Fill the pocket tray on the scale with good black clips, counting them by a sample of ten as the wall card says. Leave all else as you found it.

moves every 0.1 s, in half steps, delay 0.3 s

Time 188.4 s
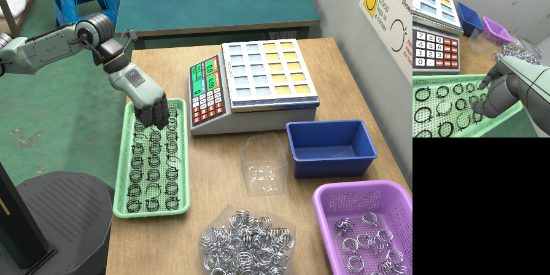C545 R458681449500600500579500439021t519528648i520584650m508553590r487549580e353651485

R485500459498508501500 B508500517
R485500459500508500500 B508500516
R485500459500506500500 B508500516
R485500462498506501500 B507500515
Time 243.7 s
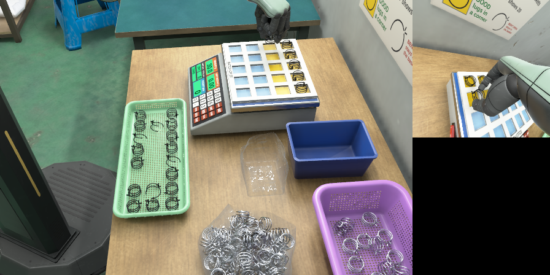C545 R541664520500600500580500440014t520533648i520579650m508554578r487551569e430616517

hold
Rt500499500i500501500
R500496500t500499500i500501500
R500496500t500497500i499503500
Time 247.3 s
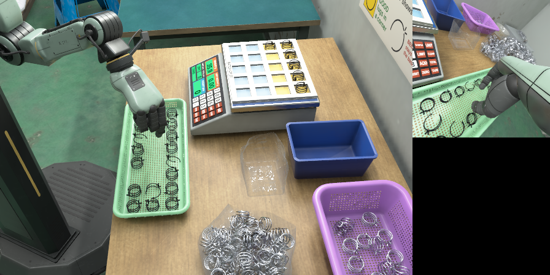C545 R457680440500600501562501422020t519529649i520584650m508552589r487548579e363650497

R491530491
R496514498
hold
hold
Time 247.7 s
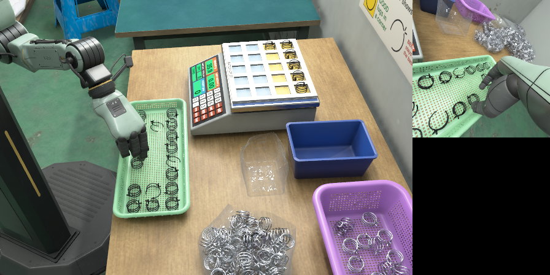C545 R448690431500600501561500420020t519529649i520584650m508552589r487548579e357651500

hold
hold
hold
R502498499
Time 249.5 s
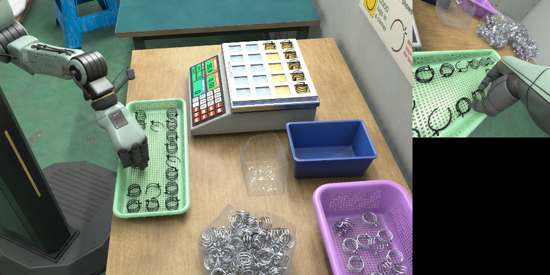C545 R448698430500600500560500420014t519532649i520579651m508552589r487548579e356651501

R498480501m500500496r500500496
R504458502m500500496r500500497
R518438512500498500500t501507499m500500496r500500497
R534428527m500500496r500501497
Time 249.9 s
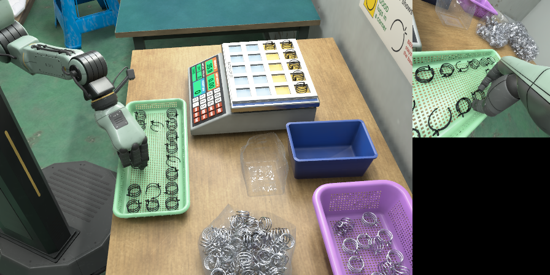C545 R448698430500600500560500420013t519532649i521577650m508552586r487548576e356651501

R553434543500496500500
R570444553500494500500m500501497r500501498
R575448560
R575446560503496500500r500501499
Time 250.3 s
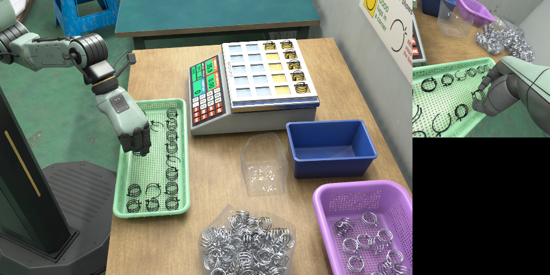C545 R453684435500600500561499421013t519532649i521577650m508552580r487549571e361650498

R573448558503494500500
R573448558500494500500
R575448560500494500500
R575452560502494499500
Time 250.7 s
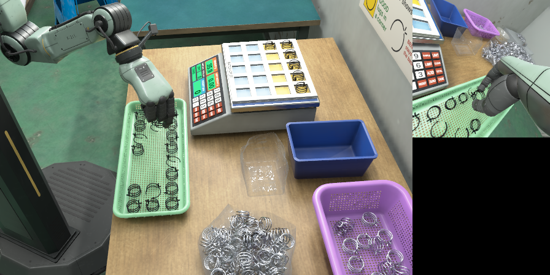C545 R467673446500600500563500423014t519532649i521577650m508553578r487550570e370649496

R578464562502494499500
R581480565503494500500
R583492568502494499500
R585498567500494500500
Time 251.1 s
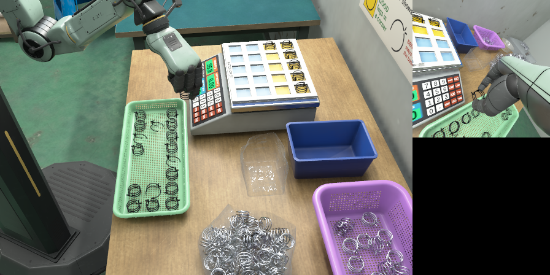C545 R483662459500600499567499425014t519532649i521577650m508553578r487550570e386646495

R584498566500494500500
R584498566500494497500
R582500567500494497500
R583500568502494499500
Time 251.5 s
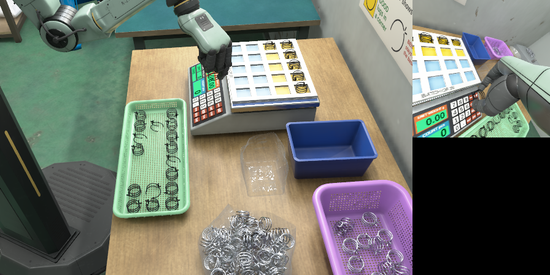C545 R504660476499600500570500429014t519532649i521577650m508553578r487550570e404638500

R585500567502494499500
R584500566500496497500
R578506562500496497500
R569512556500496497500
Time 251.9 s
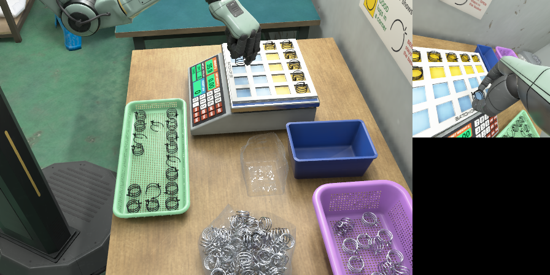C545 R520660489499600500573501431014t519532649i521577650m508553578r487550570e415631504

R552516542
R533518526
R515514511
hold
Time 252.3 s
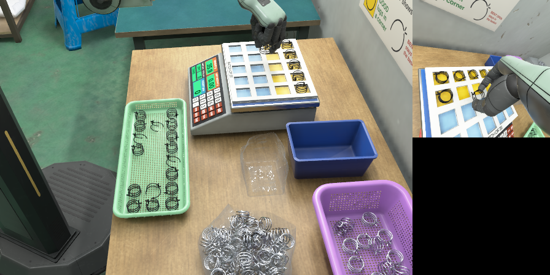C545 R537661504499600500575501434014t519532649i521577650m508553578r487550570e428619511

R499500498
hold
R500502500
R502510499500506500500
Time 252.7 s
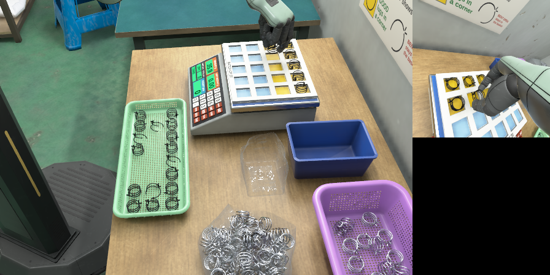C545 R542664507499600500575500434014t519532649i521577650m508553578r487550570e432615512

R502518499500512500500t501505499i501495499
R503516500t500502500i500498500
R501514502t500499500i500501500
R500508500
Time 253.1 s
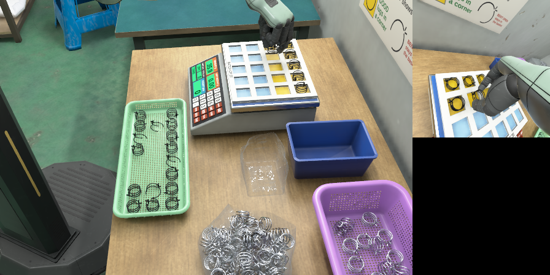C545 R542665507500600500574500432014t519532649i521577650m508553578r487550570e432615512

Rt500499500i500501500
Rt500499500
R499496498t500497500i499503500
Rt500496500i499504500
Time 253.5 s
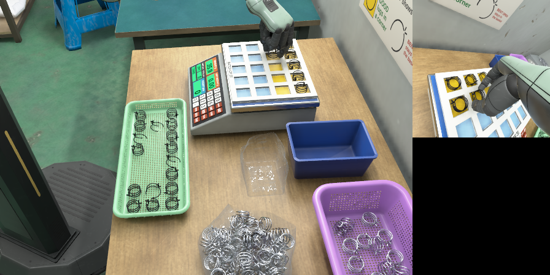C545 R542668507500600500571500430016t519531649i521579650m508553578r487550570e432614513

R500498500500502500500t500498500m500500502r500499504
Rm500500505r500499506
Rt500501500r500499507
Rr500499506
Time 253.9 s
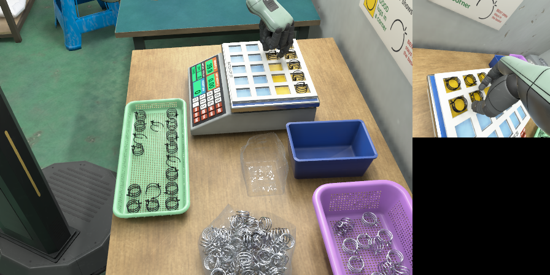C545 R542667507500600500571500430021t519528649i520582650m508553578r487550570e433614513

Rm499500503
R498500501
Rm500500503
Rm500500503
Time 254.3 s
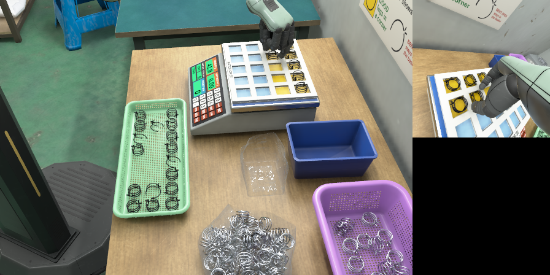C545 R542667507500600500571500429021t519528649i520583650m509553583r487549578e433613513

hold
Rm500500503
hold
R496490498
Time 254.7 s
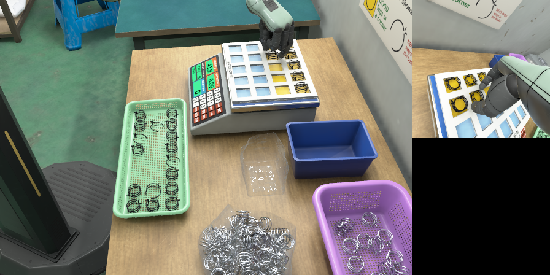C545 R542667507500600500571500429021t519528649i520584650m508552587r487548579e433614513

R492472496
R476464490
R453468482498500501500
R431480473497500502500
R417490466498500504500
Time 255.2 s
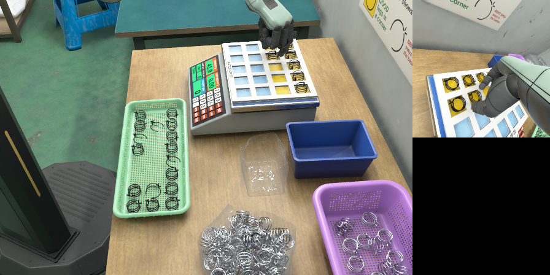C545 R541664507500600500571500429021t519528649i520584650m508552589r487548579e432614513

R408498460497502507500
R405502460496502505500
R405502460496502505500
R405502460496502508500
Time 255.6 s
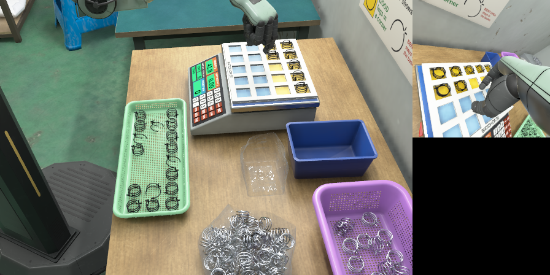C545 R528659501500600499571499429020t519528649i520584650m508552589r487548579e421626510

R406502461496502508500
R406506461495502506500
R406516461495502506500
R410530463496502508500
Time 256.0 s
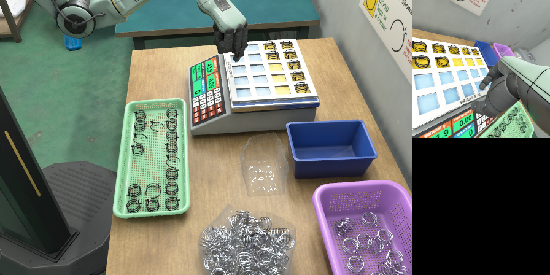C545 R507659492497600496570499428020t519528649i520584650m508552589r487548579e406637506

R415542463496502508500
R417550463
R417552466496500505500
R417550466495502506500
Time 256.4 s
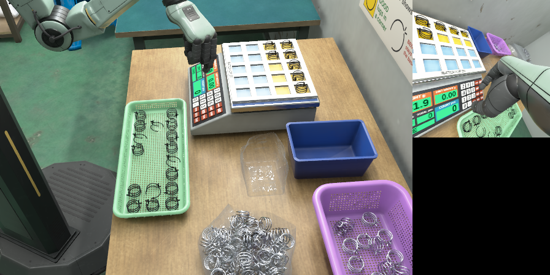C545 R484664482493599492569500427020t519528649i520584650m508552589r487548579e385646502

R417550466495502506500
R418550465496502505500
R420550466
R428550471497502502500
